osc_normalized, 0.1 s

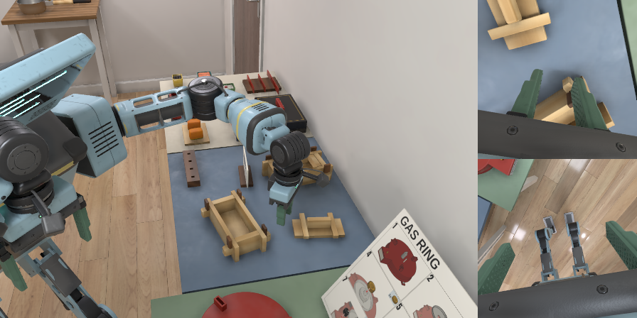R 426 -68 350, 0 0 -100, 0 -100 0, 110. L 558 455 97, 0 -1 -100, 15 -99 1, 36. Base. Camera 930 -270 878, -46 65 -60, 82 58 0

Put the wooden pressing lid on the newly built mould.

[0.000, 0.000, 0.000, 0.000, 0.000, 0.000, -1.00, 0.080, 0.120, -0.012, -0.002, 0.002, 0.176, 0.35, 0.000, 0.000, 0.000]
